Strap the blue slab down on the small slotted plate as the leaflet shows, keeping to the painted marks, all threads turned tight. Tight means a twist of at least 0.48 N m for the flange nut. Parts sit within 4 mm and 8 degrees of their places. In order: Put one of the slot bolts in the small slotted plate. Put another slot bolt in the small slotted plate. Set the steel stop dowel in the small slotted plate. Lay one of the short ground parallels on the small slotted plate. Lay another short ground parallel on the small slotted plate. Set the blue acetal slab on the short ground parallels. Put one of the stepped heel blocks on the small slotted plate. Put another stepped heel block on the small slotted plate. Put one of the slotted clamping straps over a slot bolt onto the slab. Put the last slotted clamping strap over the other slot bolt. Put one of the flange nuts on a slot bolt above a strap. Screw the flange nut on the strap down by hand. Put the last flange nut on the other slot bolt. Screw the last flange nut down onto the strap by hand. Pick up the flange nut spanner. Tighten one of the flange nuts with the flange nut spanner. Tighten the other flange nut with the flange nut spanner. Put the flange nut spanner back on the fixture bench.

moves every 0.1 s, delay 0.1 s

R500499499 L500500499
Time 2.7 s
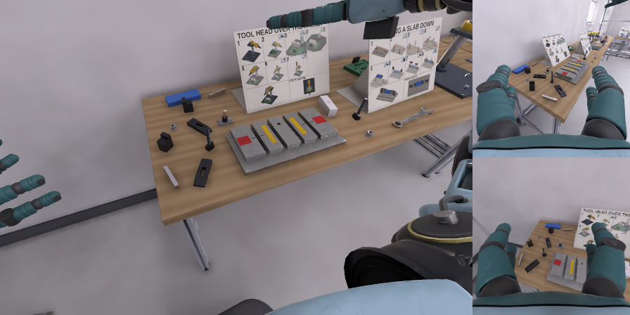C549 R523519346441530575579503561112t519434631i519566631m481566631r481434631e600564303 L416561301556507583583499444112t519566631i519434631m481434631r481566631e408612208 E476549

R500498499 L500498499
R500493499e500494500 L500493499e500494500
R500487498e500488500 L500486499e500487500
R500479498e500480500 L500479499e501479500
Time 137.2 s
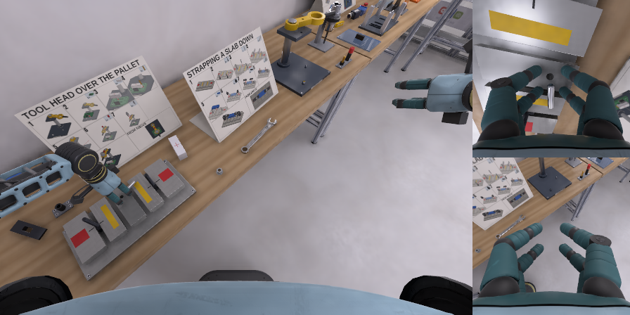C557 R594579345494564576600500507024t519480631i519520631m481520631r481480631e620567234 L399662323500600500418500558026t519521631i519479631m481479631r481521631e375574258 E500557

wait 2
Lt500495500i500505500m500505500r500495500
hold
Lt500495500r500495500
Lt500495500i500505500m500505500r500495500
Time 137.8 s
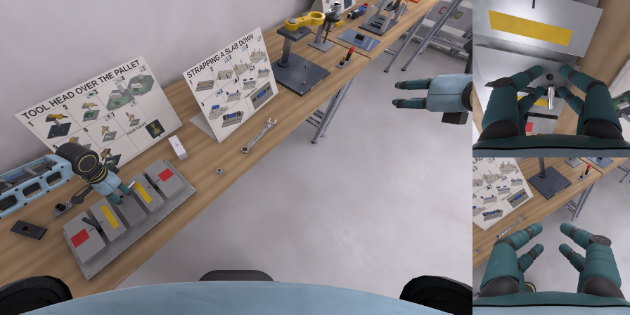C557 R594579345494564576600500507024t519480631i519520631m481520631r481480631e620567234 L399662323500600500418500558018t519517631i519483631m481483631r481517631e375574258 E500557

Lt500495500r500495500
Lt500495500i500505500m500505500r500495500
Lt500495500i500505500m500505500r500495500
Lt500495500i500505500m500499500r500499500
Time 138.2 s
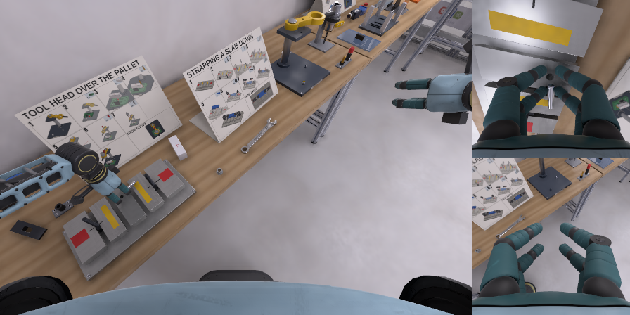C557 R594579345494564576600500507024t519480631i519520631m481520631r481480631e620567234 L399662323500600500418500558007t519511631i519488631m481487631r481512631e375574258 E500557

Lt500495500i500505500m500499500r500500499
Lt500495500i500505500
Lt500497500i500505500
Lt500497498i500504498m500506498r500494498
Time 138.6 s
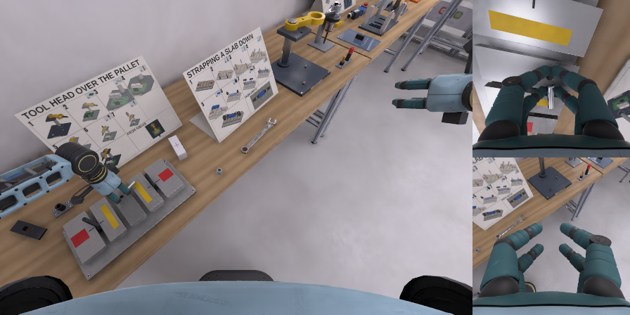C557 R594579345494564576600500507024t519480631i519520631m481520631r481480631e620567234 L399662323500600500418500558000t519506632i519492631m481486631r481512631e375574258 E500557

Lt500496498i500506497m500508497r500492498
Lt500495498i500506497m500509497r500492498
Li500506497
Lt500496498
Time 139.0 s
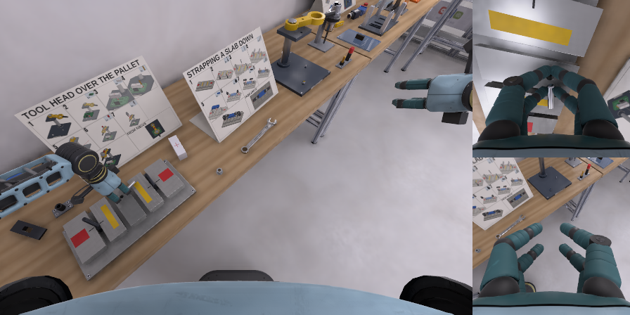C557 R594579345494564576600500507024t519480631i519520631m481520631r481480631e620567234 L399662323500600500418500558000t519505631i519493631m481488631r481511631e375574258 E500557

hold
L500500500500502500500
L501500501500504500500
L502500503500507500500t500497499i500505498m500505498r500494498
L503500504500509500500
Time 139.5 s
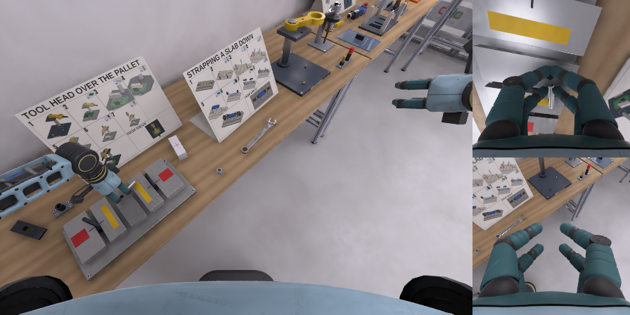C557 R594579345494564576600500507024t519480631i519520631m481520631r481480631e620567234 L400662323500600500421500561000t519505631i519493631m481488631r481511631e375575259 E500557

L503500505500511500500t500498499i500504498
L503500505500511500500m500506498
L502500504500510500500
L502500503501508500500
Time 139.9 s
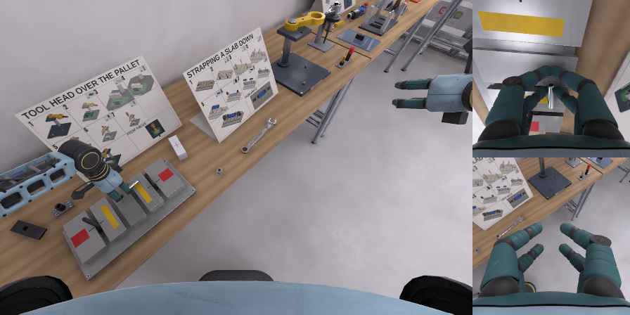C557 R594579345494564576600500507024t519480631i519520631m481520631r481480631e620567234 L401662325500600500428500570000t519506631i519493631m481488631r481511631e376576260 E500557

hold
hold
hold
hold
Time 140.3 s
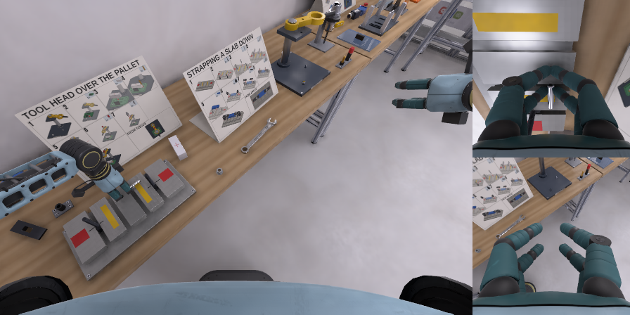C557 R594579345494564576600500507024t519480631i519520631m481520631r481480631e620567234 L401662326500600500431500573000t519506631i519493631m481488631r481511631e376576260 E500557

Lt500499499i500503498m500505498r500495498
Lt500504499i500498499m500502499r500499499
Lt500510500i500492500m500497500r500504500
Lt500512501i500489501m500495500r500507500
Lm500495500
Lt500504500
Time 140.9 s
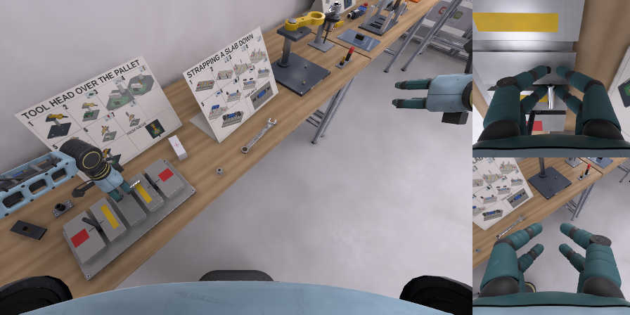C557 R594579345494564576600500507024t519480631i519520631m481520631r481480631e620567234 L401662326500600500431500573017t519517631i519484631m481484631r481516631e376576260 E500557

Li500498500
Li500501500
L500500499499500501500t500499500i500501500
L500500499498500502500
L500500500497500503500
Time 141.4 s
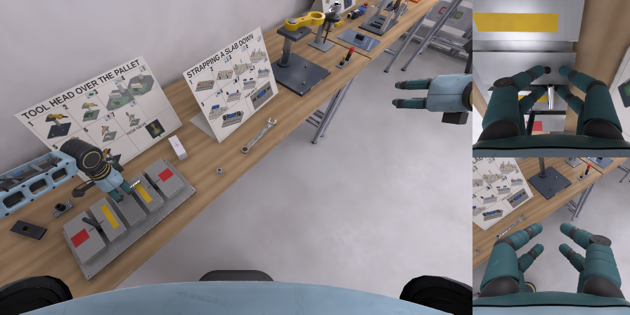C557 R594579345494564576600500507024t519480631i519520631m481520631r481480631e620567234 L401663326499600499431500573019t519518631i519483631m481482631r481518631e376576261 E500557

L501501500497500503500
L501501500497500503500
hold
L500500499i500499500
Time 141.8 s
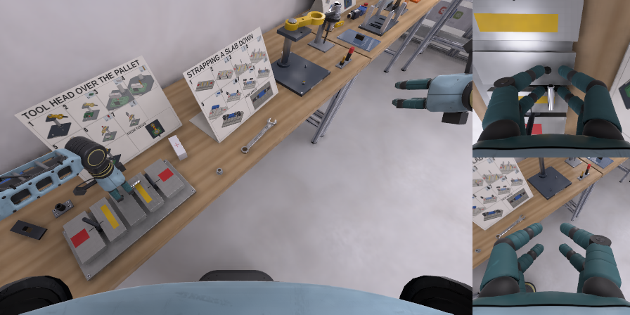C557 R594579345494564576600500507024t519480631i519520631m481520631r481480631e620567234 L401663326496600496431500573018t519517631i519483631m481482631r481518631e377578262 E500557

L499500499500500501500
hold
hold
L500500499
hold
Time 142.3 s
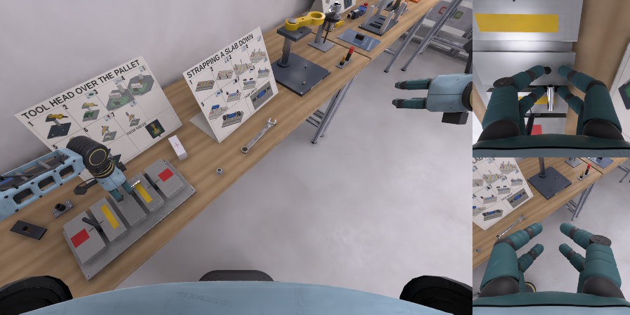C557 R594579345494564576600500507024t519480631i519520631m481520631r481480631e620567234 L401663326495600496431499573018t519517631i519483631m481482631r481518631e378578262 E500557

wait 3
L500501499t500495500i500504500m500505500r500496500
hold
Lt500495500i500504500m500505500r500496500
Lt500495500i500504500m500505500r500496500
Lt500495500i500504500m500505500r500496500
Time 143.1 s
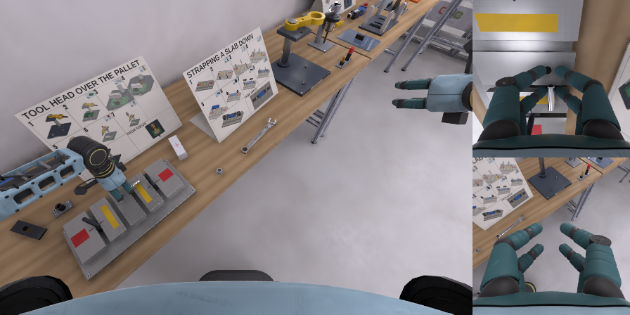C557 R594579345494564576600500507024t519480631i519520631m481520631r481480631e620567234 L401663326495600496431499573010t519512631i519486631m481487631r481514631e378578263 E500557

Lt500495500i500504500m500501500r500501500
Lt500495500i500504500m500500499r500501500
Lt500496500i500504500
Li500504500
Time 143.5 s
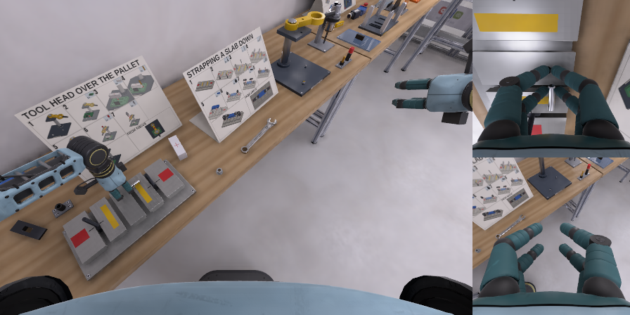C557 R594579345494564576600500507024t519480631i519520631m481520631r481480631e620567234 L401663326495600496431499573000t519506631i519490631m481487631r481514631e378578263 E500557

Li500505500
Lt500496498i500506497m500506498r500493497
Lt500486493i500520489m500521490r500478490
Lt500478486i500531478m500532480r500467480
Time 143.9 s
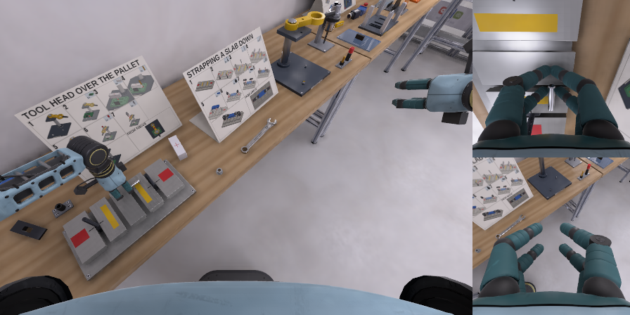C557 R594579345494564576600500507024t519480631i519520631m481520631r481480631e620567234 L401663326495600496431499573000t519505631i519493631m481489630r481513631e378578263 E500557

Lt500477484i500534474m500535476r500465476
hold
Lt500478486i500533475r500466477
L500498499
L500496499
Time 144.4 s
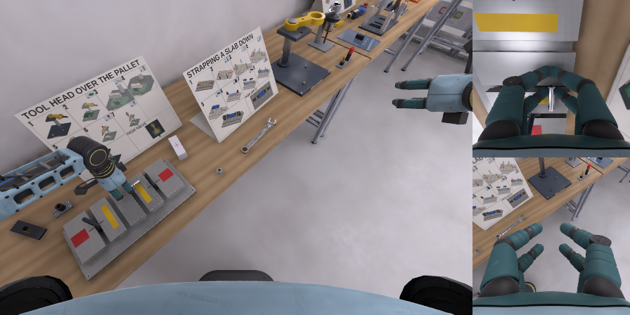C557 R594579345494564576600500507024t519480631i519520631m481520631r481480631e620567234 L401663326495600496431499573000t519503629i519494630m481490630r481511630e378578262 E500557

L500492499
L500490499
L500488499
L500490499t500484490i500526482m500527484r500472484
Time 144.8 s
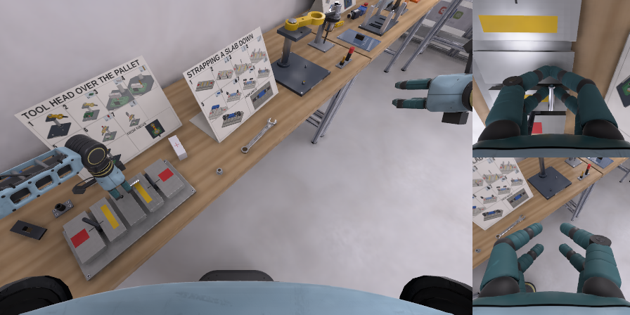C557 R594579345494564576600500507024t519480631i519520631m481520631r481480631e620567234 L401660326495600496431499573000t519503629i519494630m481490630r481511630e377577262 E500557

L500493499t500490494i500518489m500519490r500480490
Lt500496498i500508495m500510496r500490496
Lt500501500i500500499m500502499r500497499
Lt500501500i500500499m500503499
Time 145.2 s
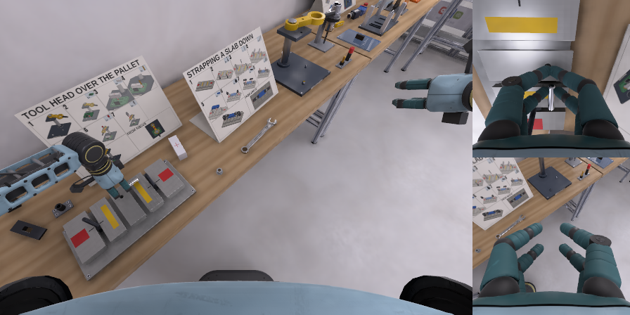C557 R594579345494564576600500507024t519480631i519520631m481520631r481480631e620567234 L401659326495600496431499573000t519504630i519492630m481489631r481512631e377576262 E500557

Lt500501500
hold
L500494499t500495497i500509495m500511495r500489495
L500487499t500485492i500522487m500522488r500478488
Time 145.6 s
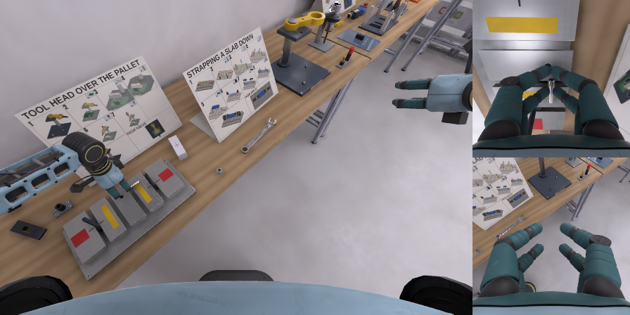C557 R594579345494564576600500507024t519480631i519520631m481520631r481480631e620567234 L401658326495600496431499573000t519505630i519492629m481493629r481508629e376576262 E500557

L500478499500504503500t500502501i500498502m500500502r500500502
L500472499500509508500t500503502
L501473499500516513500i500497502m500500502r500501502
L501480498500522519500i500501501m500503501r500497501
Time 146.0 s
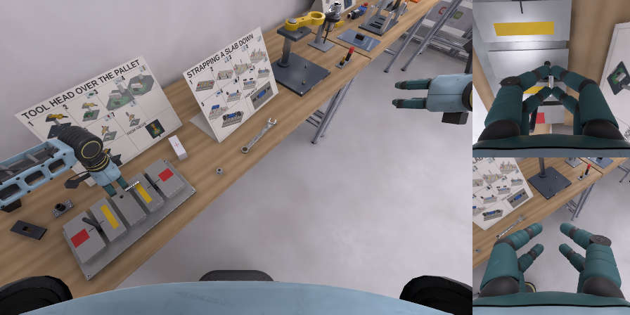C557 R594579345494564576600500507024t519480631i519520631m481520631r481480631e620567234 L401651326488599497438495578000t519507631i519491631m481493631r481508631e375573262 E500557

L502488498500526522500t500499500i500502500r500496500
L502493498500529524500i500503500r500496500
L502494498500529525500t500496498i500507497m500510496r500491496
L502494497500529525500t500486492i500521487m500524485r500477486
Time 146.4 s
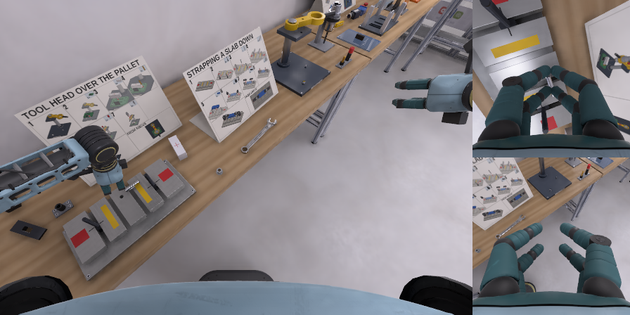C557 R594579345494564576600500507024t519480631i519520631m481520631r481480631e620567234 L401647325464593505467482593000t519506631i519493631m481494632r481507632e377574264 E500557

L501494497500529525500t500478486i500532476m500535474r500466475
L501494497500529525500t500486492i500523486m500526483r500475484
L501495497500529525500t500493496i500513493m500516491r500484491
L501495496500529525500t500500499i500503498m500506496r500494496
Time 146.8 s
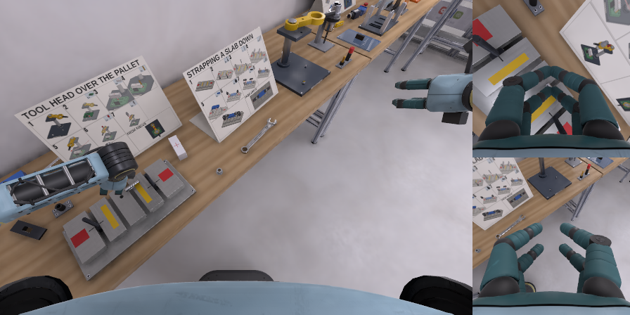C557 R594579345494564576600500507024t519480631i519520631m481520631r481480631e620567234 L401645325443580521505478597000t519505629i519494630m481495631r481506631e378577265 E500557

L501495496500529525500t500502500i500499499m500503498r500498498
L500495496501529525500m500503498
L500495496501529525500m500503498
L499495496502529524500t500495498i500508496m500510494r500490495
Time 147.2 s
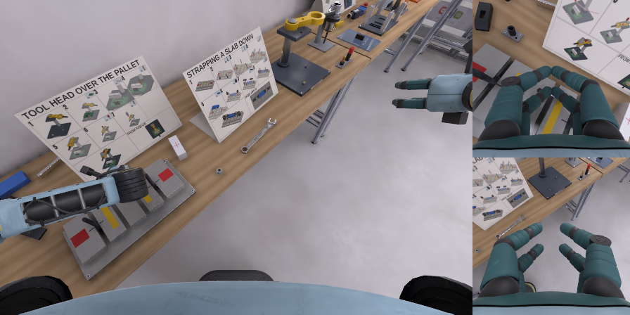C557 R594579345494564576600500507024t519480631i519520631m481520631r481480631e620567234 L401643325434562542541483590000t519507629i519493629m481494631r481507630e378578264 E500557

L499496495503530524500t500486492i500522487m500523484r500477485
L498496495506530522500t500479486i500531477m500533474r500467474
L498498494509531521500t500485491i500522485m500524482r500475482
L497499493512531518500t500493496i500513492m500515490r500485490
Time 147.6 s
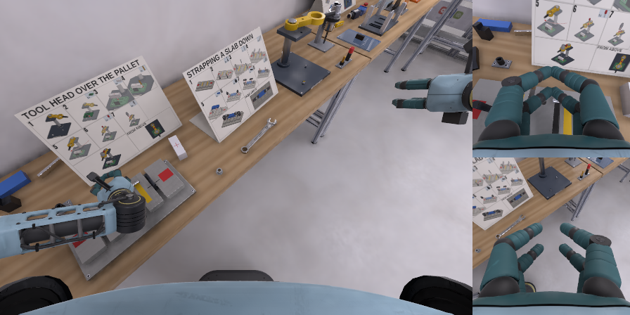C557 R594579345494564576600500507024t519480631i519520631m481520631r481480631e620567234 L400641324438542567571494570000t519505628i519495628m481496629r481506629e376576260 E500557

L496500492515531516500t500499500i500504498m500506497r500494497
L495501492518531513500t500504502i500497501m500499500r500501500
L495505492518530511500i500497501m500499500r500501500
L496511493516527509500e499501495
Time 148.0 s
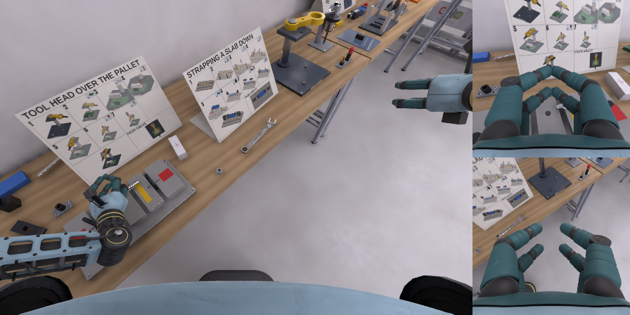C557 R594579345494564576600500507024t519480631i519520631m481520631r481480631e620567234 L400641323460519590591497541000t519508630i519492629m481494629r481508629e374574255 E500557

L497517494512521507500t500495498i500507497m500508496r500492496
L498521496507513504500t500484491i500522487m500521486r500479486
L499518498t500478486i500531477m500530475r500470476
L500512499t500483489i500525482m500525480r500475481
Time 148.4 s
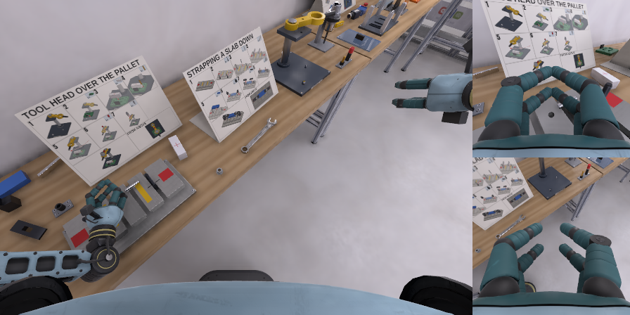C557 R594579346494564576600500507024t519480631i519520631m481520631r481480631e620567234 L399647322477507597597499523000t519505628i519495627m481496628r481506628e375577256 E500557

Lt500490494i500516490m500516489r500483489
Lt500496498i500507496m500507496r500493496
Lt500502501i500497501m500498501r500502501
Lt500503502i500496502m500497502r500503502
Lt500503501m500498501
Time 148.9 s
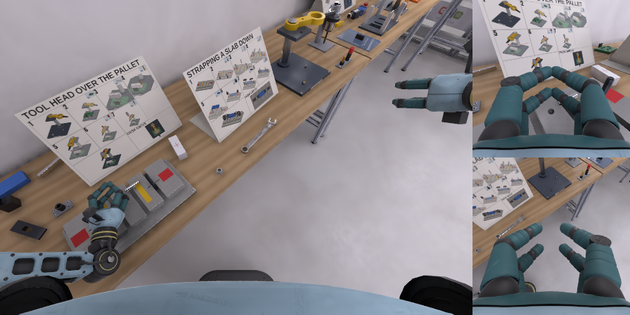C557 R594579345494564576600500507024t519480631i519520631m481520631r481480631e620567234 L399648322477507597597499523000t519507629i519493628m481494628r481508628e376578256 E500557

L500499499t500498499i500504498m500505498r500495498
Lt500487493i500519489m500520488r500480488
Lt500478487i500530478m500530477r500470477
Lt500482489i500525482m500526480r500474481
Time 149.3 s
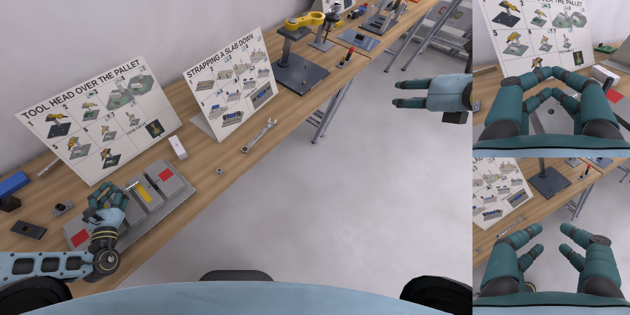C557 R594579345494564576600500507024t519480631i519520631m481520631r481480631e620567234 L399648322477507597597499523000t519506628i519495627m481495627r481506627e376578256 E500557

Lt500489494i500516490m500517489r500483489
Lt500496498i500507496m500508495r500492495
Lt500502501i500498501m500499501r500501501
Lt500504502i500495502m500497502r500503502
hold
Lt500497499i500505498m500505498r500495498
Lt500486493i500520489m500520488r500480488
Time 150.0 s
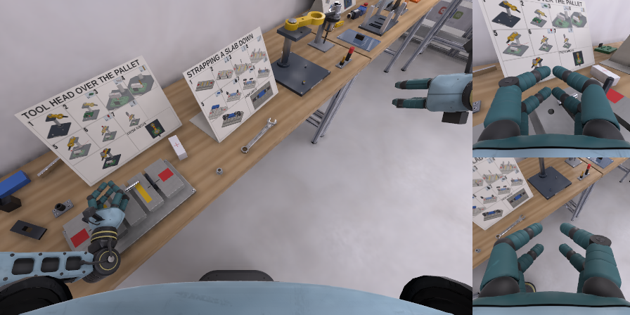C557 R594579345494564576600500507024t519480631i519520631m481520631r481480631e620567234 L399648322477507597597499523000t519509629i519492628m481494629r481508629e376578256 E500557

Lt500477486i500531478m500530476r500470477
Lt500482489i500526482m500526480r500474481
Lt500489494i500517490m500517489r500483489
Lt500495498i500508496m500508495r500492495
Lt500502501i500498501m500499501r500501501
Lt500503502i500496502m500497502r500503502
hold
Lt500497499i500504498m500504498r500495498
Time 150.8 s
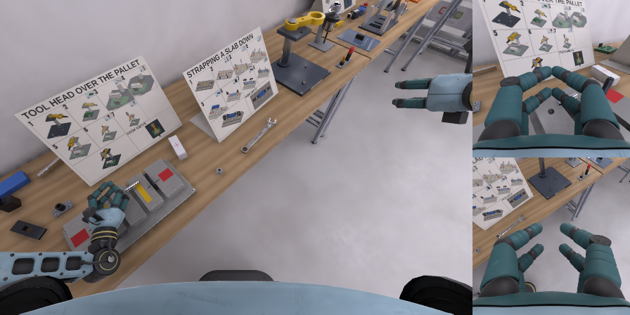C557 R594579345494564576600500507024t519480631i519520631m481520631r481480631e620567234 L399648322477507597597499523000t519509630i519492629m481493629r481509629e376578256 E500557

Lt500486493i500519489m500520488r500480488
Lt500478486i500530478m500530477r500470477
Lt500482489i500525482m500526481r500474481
Lt500489494i500517490m500517489r500483489
Lt500496498i500508496m500508495r500492496
Lt500502501i500498501m500499501r500501501
Lt500504502i500495502m500497502r500503502
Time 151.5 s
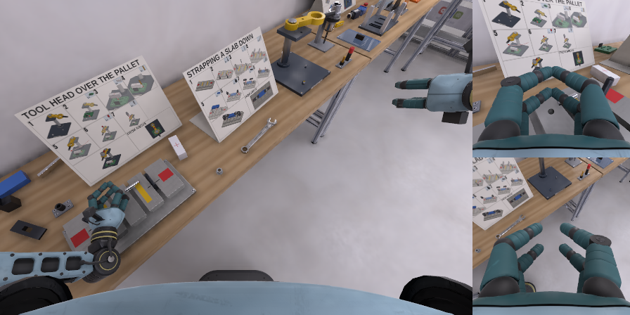C557 R594579345494564576600500507024t519480631i519520631m481520631r481480631e620567234 L399648322477507597597499523000t519507629i519495627m481495628r481507628e376578256 E500557

Lt500503501
Lt500497498i500505498m500506497r500494497
Lt500485492i500520488m500521487r500479487
Lt500478486i500531477m500530476r500469476
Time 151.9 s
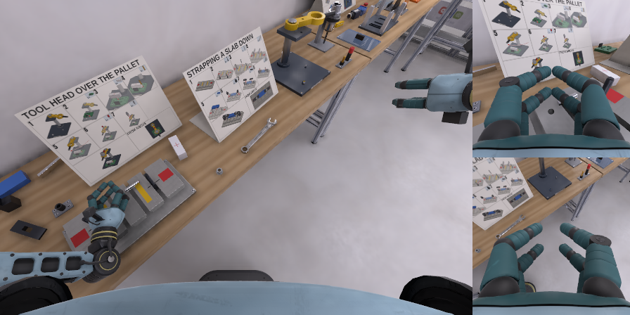C557 R594579345494564576600500507024t519480631i519520631m481520631r481480631e620567234 L399648322477507597597499523000t519506628i519495627m481495628r481506628e376578256 E500557

Lt500482489i500525481m500526479r500474480
Lt500489494i500517489m500518488r500482488
Lt500495498i500508496m500509495r500491495
L501497501t500498499i500505497m500506496r500494497
L502493504t500507502i500494501m500495501r500505501
L505486509t500517503i500482504m500482504r500517504
L508478515t500519503i500479504m500478504r500521504
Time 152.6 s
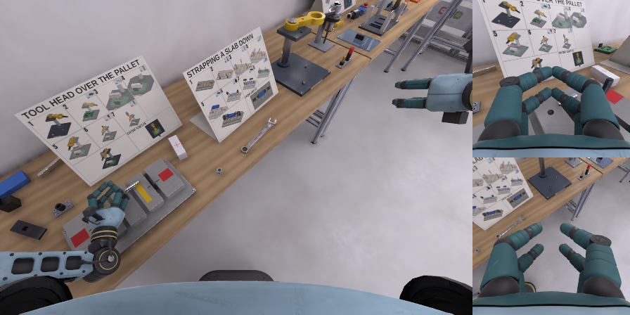C557 R594579345494564576600500507024t519480631i519520631m481520631r481480631e620567234 L400647323477507597597499523001t519510629i519492627m481493628r481509628e375577256 E500557

L512469521t500512502i500485503m500484503r500515503
L515462526t500504500i500494501m500493501r500506501
L516460528t500499500i500499500m500499500r500500501
L516461527t500498500i500501500m500502500r500498500
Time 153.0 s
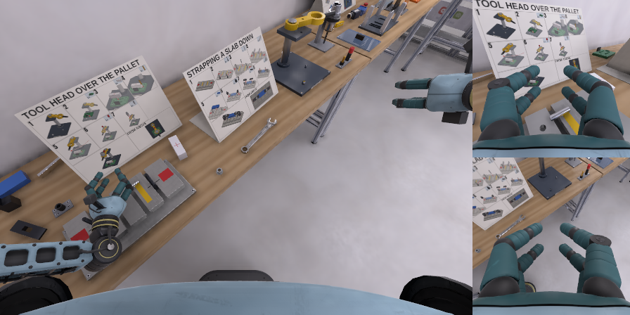C557 R594579345494564576600500507024t519480631i519520631m481520631r481480631e620567234 L404637329477507597597499523033t519525631i519476631m481475631r481525631e373572256 E500557

L513467522t500498500i500502500
L510475517t500498500m500502500r500498500
L506483511i500502500m500502500r500498500
Lt500498500m500502500r500498500
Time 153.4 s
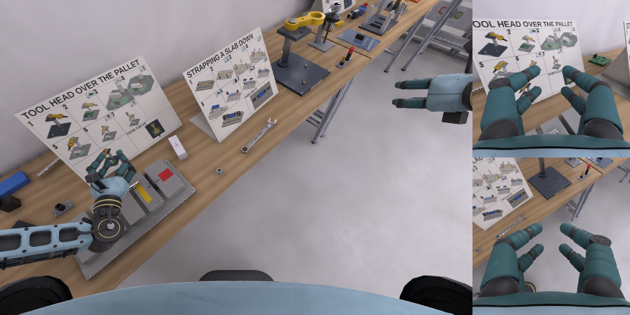C557 R594579345494564576600500507024t519480631i519520631m481520631r481480631e620567234 L408627337477507597597500523029t519522631i519477631m481477631r481523631e372570257 E500557

hold
Li500501500r500499500
L500499499m500501500r500499500
Li500501500
Lt500499500i500501500m500501500r500499500 B500501501
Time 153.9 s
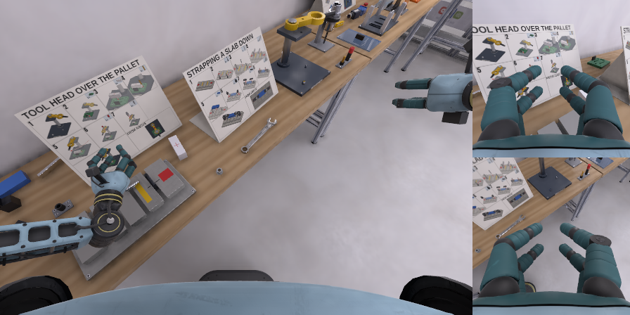C557 R594579345494564576600500507024t519480631i519520631m481520631r481480631e620567234 L409626338477507597597499523026t519521631i519479631m481479631r481521631e372569257 E500557

Lr500499500 B500505509
B499514523
B498524540
B497533555
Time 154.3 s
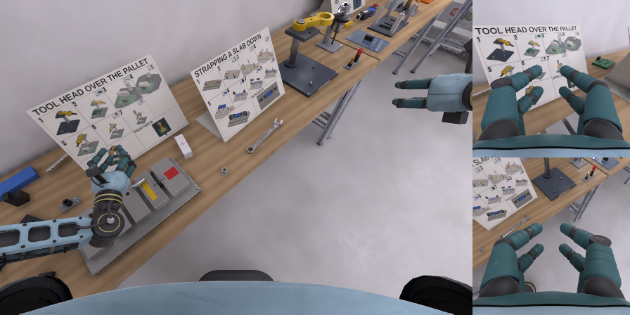C557 R593579345494564576600501507024t519480631i519520631m481520631r481480631e618567234 L408625338477507597597500523024t519520631i519480631m481480631r481520631e370569257 E500557

B496539566
B495543571
B495543571
B496539566
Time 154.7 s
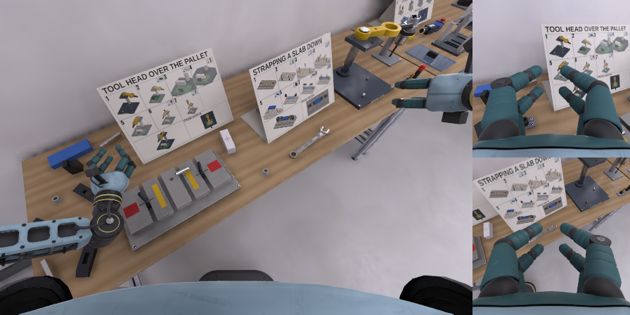C557 R594579345495564576600500507024t519480631i519520631m481520631r481480631e621567234 L409626337477507597597499523024t519520631i519480631m481480631r481520631e373569256 E500557

B497533557
B497526544
B498517527
B500507511
